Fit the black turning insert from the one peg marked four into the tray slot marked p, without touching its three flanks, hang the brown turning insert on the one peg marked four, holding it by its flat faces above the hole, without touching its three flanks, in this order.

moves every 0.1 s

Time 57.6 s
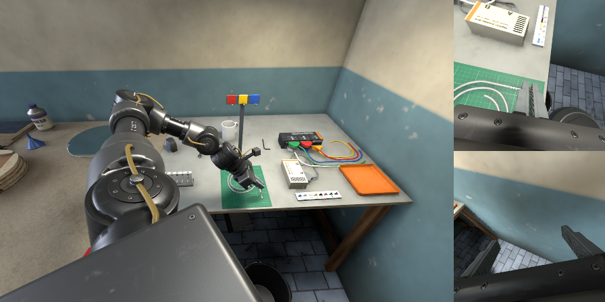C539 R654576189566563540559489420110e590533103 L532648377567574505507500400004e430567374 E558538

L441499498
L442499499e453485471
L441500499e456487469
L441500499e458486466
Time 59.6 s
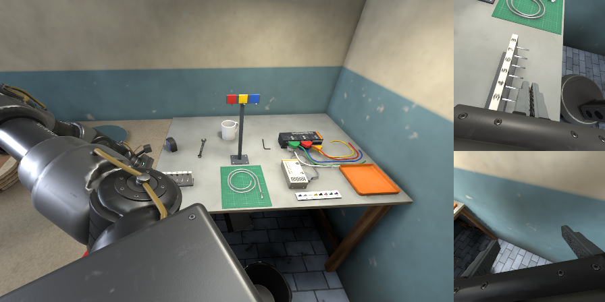C539 R654575189566563540559489420110e590533103 L440649382567574504506500400004e389546334 E558538

L500501504
hold
L500500501
hold
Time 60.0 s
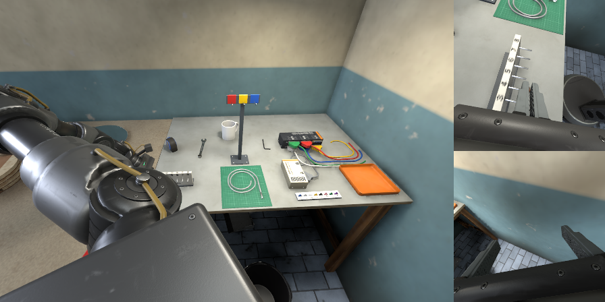C538 R654575189566563540559489420110e590533103 L440649383567574504506500400004e389547335 E558538

hold
hold
L500500501
L500501502
L499501503
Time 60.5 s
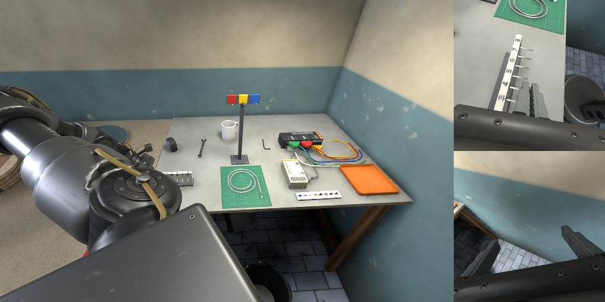C538 R654575189566563540559489420110e590533103 L440649384567574504506500400004e389547336 E558538

L499501503
L500500503
L500500503
L500500504
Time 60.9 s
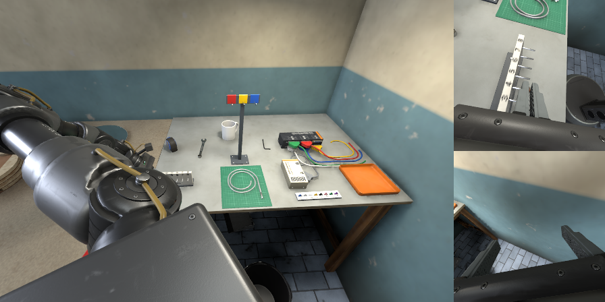C538 R654575189566563540559489420110e590533103 L439649385567574504506500400004e389547336 E558538

L500500505
L500500506
L500500506
L499500505
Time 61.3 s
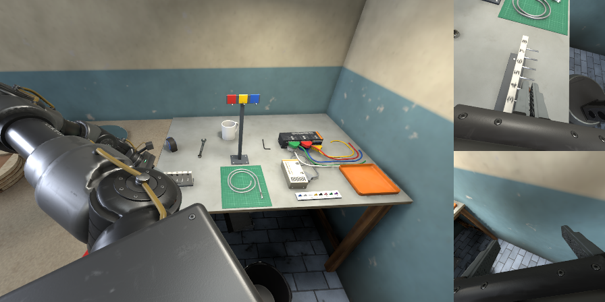C539 R654575189566563540559489420110e590533103 L439649387567574504506500400004e390548337 E558538

L499500504
hold
L500500501
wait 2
L500500500500500500510
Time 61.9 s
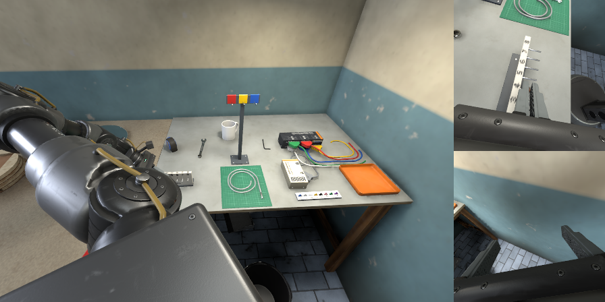C538 R654575189566563540559489420110e590533103 L439649388567574504506500400004e391548338 E558538

L500500500500500500505
hold
hold
L498498501
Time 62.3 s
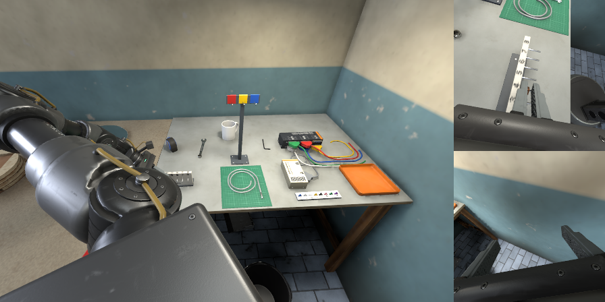C538 R654575190566563540559489420110e590533103 L439649388567574504506500400009e390548338 E558538

L496495500
L492489498
L488483494
L483475490e493481481
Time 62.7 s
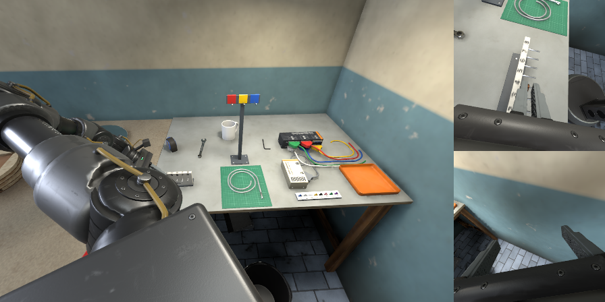C539 R654575189566563540559489420110e590533103 L436646387567574504506500400009e390545336 E558538

L479468486e493476477
L478464484500500500540e493473473
L479463483499501500540
L482468485499501500540
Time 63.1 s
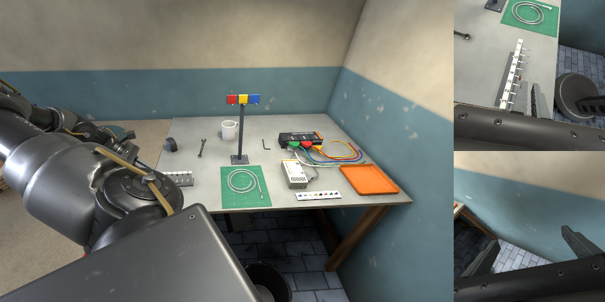C538 R654575189567563540559489420110e590533103 L428633381567575504506500400012e387535326 E558538

L486475489500500500540
L491483492500500499533
L494488494
L496493497
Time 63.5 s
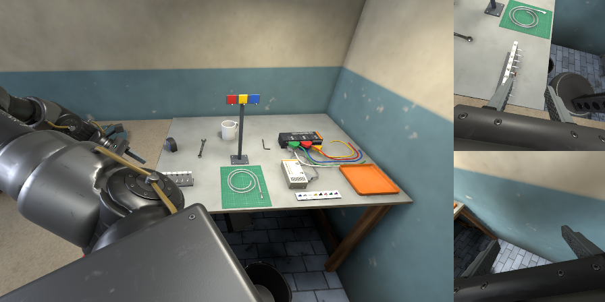C538 R654575190566563540559489420110e590533103 L424625378567574504506500400060e387529321 E558538

L497495498500500500500
hold
hold
hold
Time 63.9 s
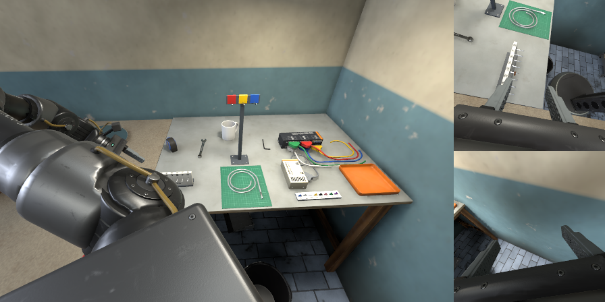C538 R654575189566563540559489420110e590533103 L423623377567574504506500400060e387528320 E558538

hold
hold
hold
hold
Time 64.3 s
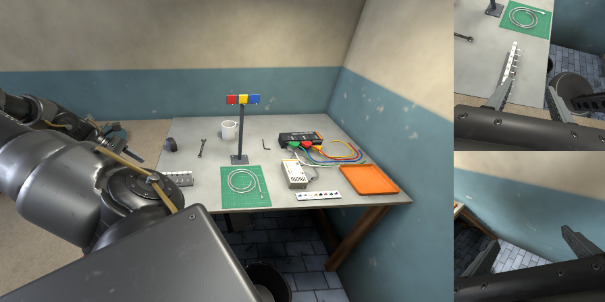C539 R654575189566563540559489420110e590533103 L423624377567574504506500400060e387528320 E558538

hold
hold
hold
hold
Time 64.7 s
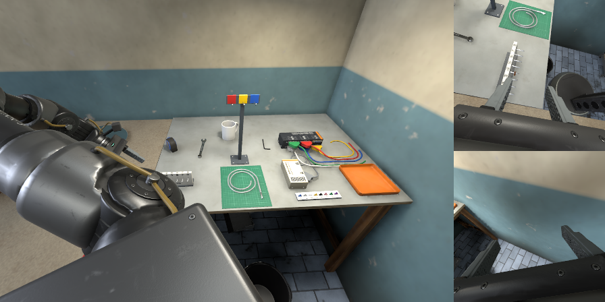C538 R654575189566563540559489420110e590533103 L423624377567574504506500400060e387528320 E558538

done
